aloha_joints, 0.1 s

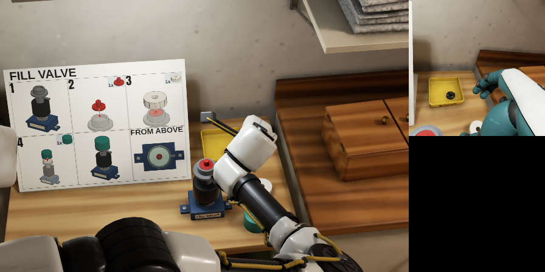R joints -12 58 103 19 -48 81, 464 -513 184, 35 14 -93, 66 -73 14, 64, tips 15 8 124, 24 87 126, 6 87 125, -10 40 66, -21 39 59. Torso joints 459. Base. Camera -410 -112 1187, 66 -24 -71, -34 -94 0
[-0.217, 1.009, 1.791, 0.334, -0.838, 1.406, 0.67, 0.015, 0.008, 0.124, 0.024, 0.087, 0.126, 0.006, 0.087, 0.125, -0.010, 0.040, 0.066, -0.021, 0.039, 0.059, 0.459, 0.000, 0.000, 0.000]

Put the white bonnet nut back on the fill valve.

[-0.149, 0.990, 1.659, 0.501, -0.756, 1.057, 0.63, 0.015, 0.010, 0.124, 0.024, 0.086, 0.126, 0.006, 0.085, 0.125, -0.010, 0.040, 0.066, -0.021, 0.039, 0.059, 0.459, 0.000, 0.000, 0.000]
